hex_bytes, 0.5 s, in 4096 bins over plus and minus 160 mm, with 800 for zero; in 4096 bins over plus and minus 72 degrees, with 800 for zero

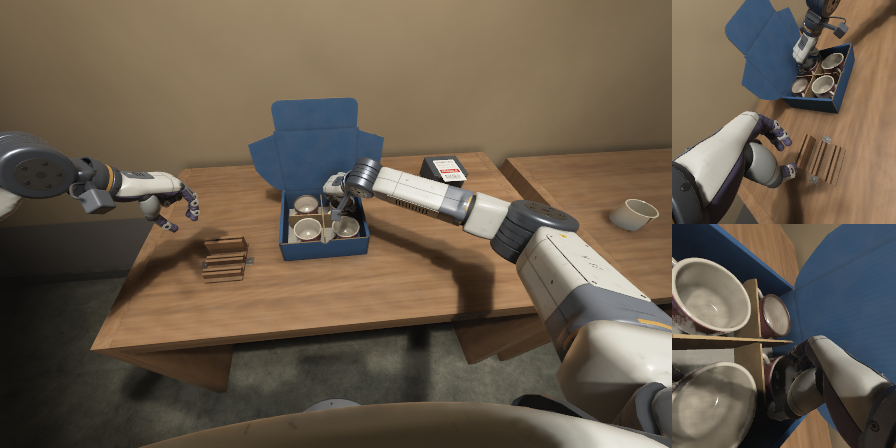R 15 537 541, 22 93 29, -80 0 60, 51, tips 16 3 125, 15 92 127, 6 45 62, -10 43 56, -22 42 51. L -324 386 341, 0 100 0, -56 0 -83, 26, tips 15 -26 125, 24 -67 125, 6 -67 126, -10 -40 66, -22 -39 60. Base. Camera 1378, 0 76 65, 100 0 0

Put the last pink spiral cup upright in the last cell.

8008008008008008007147D672880182685A7FA800800800800800800800800800800800800800800800BAA800800800800800800800800800800800800800800800800800800
